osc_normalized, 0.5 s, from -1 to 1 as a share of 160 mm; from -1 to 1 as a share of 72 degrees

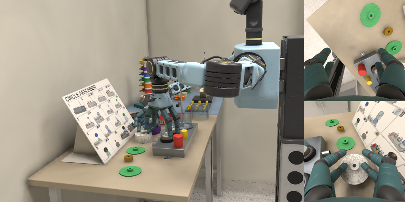R 522 54 64, 24 81 -54, 96 -28 0, 34, tips 18 -25 131, 19 25 131, -19 25 131, -19 -25 131. L 361 300 150, 0 -1 -100, 86 -52 0, 105, tips 19 60 131, 19 -61 131, -19 -60 131, -19 60 131. Base. Camera 69 1327 506, 29 -93 -23, -96 -29 -5

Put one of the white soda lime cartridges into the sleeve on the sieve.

[0.000, 0.000, 0.000, 0.000, 0.000, 0.000, 0.70, 0.000, 0.061, 0.000, 0.000, -0.053, 0.000, 0.000, -0.054, 0.000, 0.000, 0.046, 0.001, 0.000, 0.000, 0.000, 0.000, 0.000, 0.000, -0.87, 0.000, 0.000, 0.000, 0.000, 0.000, 0.000, 0.000, 0.000, 0.000, 0.000, 0.000, 0.000, 0.000, 0.000, 0.000]
